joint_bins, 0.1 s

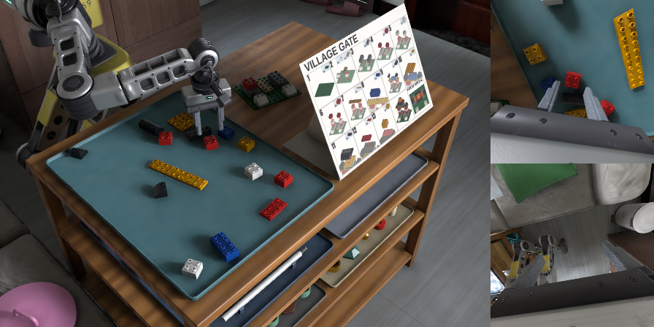R joints 44 97 -23 128 -73 103 -144, 281 -371 952, 0 0 -100, 0 -100 0, 110. L joints 72 57 97 101 98 100 -93, -68 610 847, -1 0 -100, 91 -43 -1, 46. Torso joints 302. Base. Camera 606 1448 1691, -51 -54 -67, -71 70 -2

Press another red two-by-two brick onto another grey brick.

128 128 128 128 128 128 128 255 129 128 134 128 129 123 128 106 128 128 128 128
